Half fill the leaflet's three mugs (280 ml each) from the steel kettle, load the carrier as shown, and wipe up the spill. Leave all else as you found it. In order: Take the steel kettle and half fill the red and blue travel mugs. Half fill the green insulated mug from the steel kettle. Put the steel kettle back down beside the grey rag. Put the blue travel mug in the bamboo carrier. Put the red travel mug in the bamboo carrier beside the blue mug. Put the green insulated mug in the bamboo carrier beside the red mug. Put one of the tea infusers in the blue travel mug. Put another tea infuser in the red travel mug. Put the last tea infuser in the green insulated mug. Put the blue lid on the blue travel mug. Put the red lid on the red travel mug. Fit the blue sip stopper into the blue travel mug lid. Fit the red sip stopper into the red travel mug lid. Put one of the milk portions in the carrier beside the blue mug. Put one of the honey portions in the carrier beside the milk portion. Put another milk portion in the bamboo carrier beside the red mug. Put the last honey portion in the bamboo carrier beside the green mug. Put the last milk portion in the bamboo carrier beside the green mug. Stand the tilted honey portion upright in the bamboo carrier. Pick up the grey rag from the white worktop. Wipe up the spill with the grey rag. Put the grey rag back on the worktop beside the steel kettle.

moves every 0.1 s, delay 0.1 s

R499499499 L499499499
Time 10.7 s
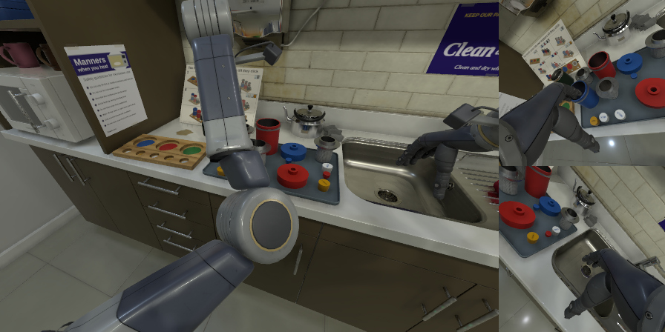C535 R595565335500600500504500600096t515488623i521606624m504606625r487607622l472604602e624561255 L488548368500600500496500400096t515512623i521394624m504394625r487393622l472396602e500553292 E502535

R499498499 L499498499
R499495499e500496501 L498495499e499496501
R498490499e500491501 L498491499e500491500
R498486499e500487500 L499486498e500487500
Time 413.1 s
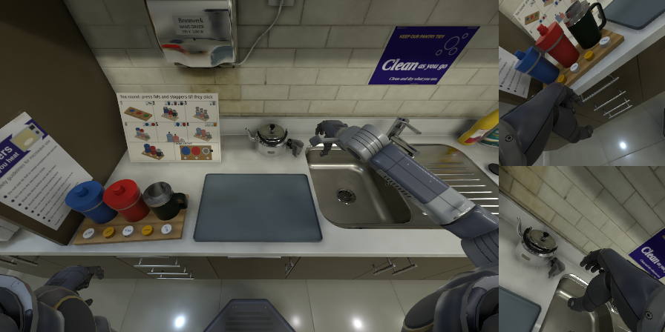C549 R562612377500594534500466594071t515504624i521589625m504590625r488590621l472591609e613586275 L391654272501600500501500400029t515484624i515423625m506457574r490460566l478461559e455633236 E500549

hold
hold
hold
hold
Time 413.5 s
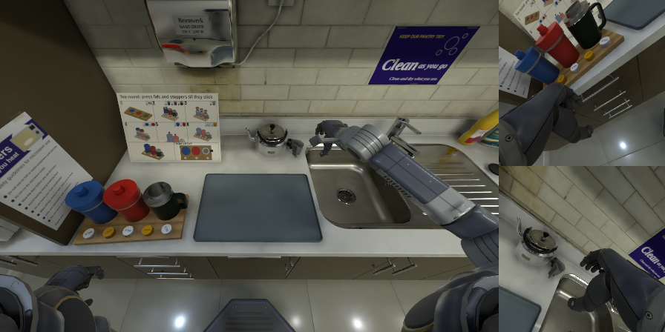C549 R562612377500594534500466594071t515504624i521589625m504590625r488590621l472591609e613586275 L391654272501600500501500400029t515484624i515423625m506457574r490460566l478461559e455633236 E500549

hold
hold
hold
hold
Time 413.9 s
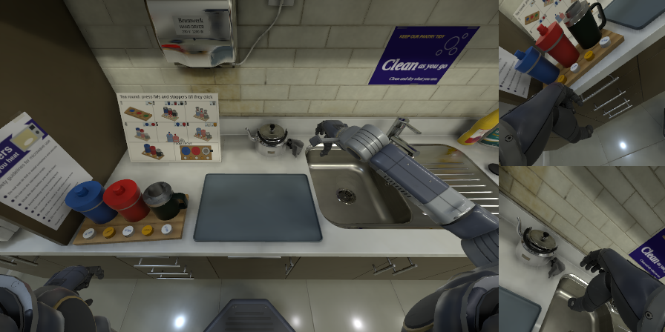C549 R562612377500594534500466594071t515504624i521589625m504590625r488590621l472591609e613586275 L391654272501600500501500400029t515484624i515423625m506457574r490460566l478461559e455633236 E500549

done
